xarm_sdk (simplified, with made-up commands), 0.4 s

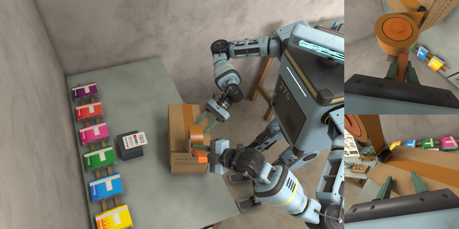R 487 10 238, 76 43 -50, 49 -87 0, 50. L 581 217 390, 64 -59 -49, 10 70 -71, 22. Base. Camera 770 656 1211, -13 -60 -79, -99 17 3
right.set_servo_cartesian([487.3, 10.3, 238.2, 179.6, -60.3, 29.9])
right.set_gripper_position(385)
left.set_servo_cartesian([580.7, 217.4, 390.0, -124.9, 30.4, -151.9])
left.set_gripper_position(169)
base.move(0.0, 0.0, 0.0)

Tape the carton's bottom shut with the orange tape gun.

right.set_servo_cartesian([488.2, 10.4, 234.7, 179.0, -59.7, 30.3])
left.set_servo_cartesian([585.5, 254.9, 368.9, -119.6, 26.7, -148.9])
left.set_gripper_position(0)
